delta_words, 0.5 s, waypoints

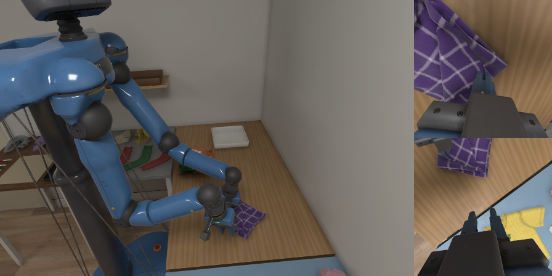R 39 744 563, 25 96 15, 92 -18 -35, 28. L 48 876 762, -12 99 2, -98 -13 16, 4. Camera 895, -2 53 85, 100 5 0

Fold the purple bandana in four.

R right 0 L right 3 close 4
